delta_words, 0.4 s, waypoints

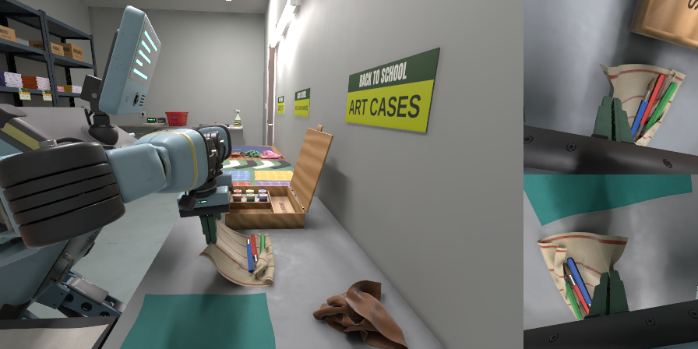R -117 304 601, 11 99 9, -99 12 -7, 2. L -127 306 746, 11 99 -5, 99 -10 7, 2. Base. Camera 398, 0 23 97, 100 -2 0

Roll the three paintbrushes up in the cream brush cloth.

R left 25 down 40 tipaway 0 close 1 L left 25 down 40 tipaway 0 close 1 B500500500
